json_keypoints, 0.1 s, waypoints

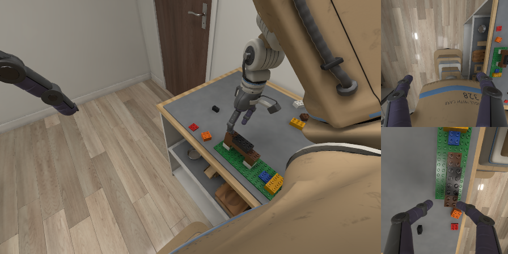R 268 -394 123, 0 1 -100, -4 100 1, 47, tips 0 -32 146, 0 32 146. L 279 52 399, 0 0 -100, 0 -100 0, 126, tips 0 75 146, 0 -74 147. Base. Head -38 48. Camera 88 -49 511, 53 -41 -74, -62 -79 0
{"right": {"points": [268.1, -395.0, 243.2, 269.3, -427.7, 123.0, 266.5, -360.6, 123.4], "thumb": [0.0, -31.9, 145.9], "index": [0.0, 31.9, 146.4]}, "left": {"points": [278.8, 51.9, 519.3, 278.6, -21.0, 399.2, 278.5, 125.1, 399.4], "thumb": [0.0, 74.6, 146.0], "index": [0.0, -74.1, 146.5]}, "base": [0.0, 0.0, 0.000], "head": [-0.663, 0.836]}

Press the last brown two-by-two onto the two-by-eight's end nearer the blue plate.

{"right": {"points": [255.0, -443.6, 254.7, 259.3, -476.0, 134.4, 250.0, -409.5, 135.0], "thumb": [0.0, -31.4, 146.1], "index": [0.0, 31.7, 146.3]}, "left": {"points": [279.3, 51.0, 518.8, 279.2, -22.0, 398.7, 279.1, 124.1, 398.9]}, "base": [0.4, -0.5, 0.000]}
